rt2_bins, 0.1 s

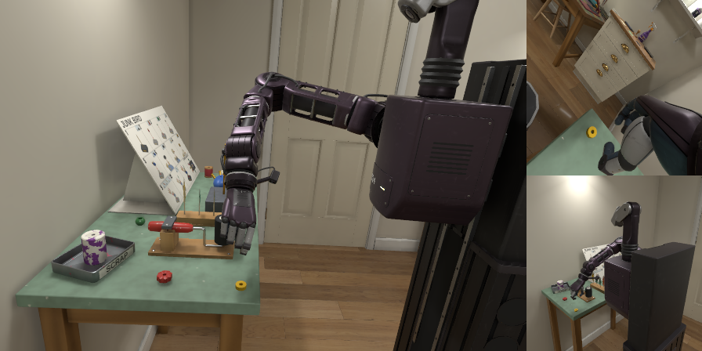R 388 68 75, 11 4 -99, -23 97 1, 18, tips 13 17 90, 14 59 90, 5 37 61, -8 34 55, -18 33 49. Base. Camera 338 602 400, 3 -95 -30, -100 -5 7

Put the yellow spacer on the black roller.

0 127 130 120 127 132 129 251 128 138 124 129 119 123 128 128 126 128 128 127 128 128 127 128 128 128
